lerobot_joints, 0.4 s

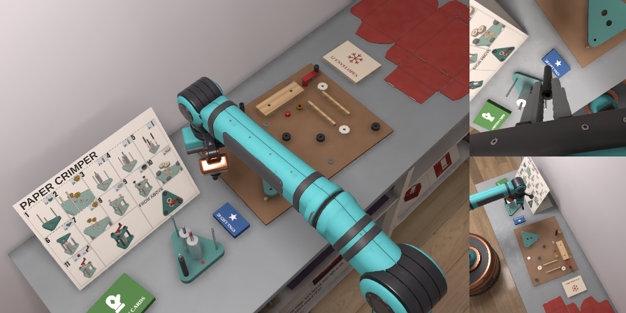R joints -22 3 88 0 89 -151, 641 229 249, 1 0 -100, -14 -99 0, 13. Camera -152 376 1403, 55 -14 -82, -34 -94 -7
{"j1.pos": -21.6, "j2.pos": 2.5, "j3.pos": 87.6, "j4.pos": -0.3, "j5.pos": 89.4, "j6.pos": -150.5, "grip.pos": 12}

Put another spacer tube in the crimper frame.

{"j1.pos": -30.1, "j2.pos": -4.4, "j3.pos": 94.3, "j4.pos": 0.0, "j5.pos": 90.1, "j6.pos": -141.7, "grip.pos": 0}
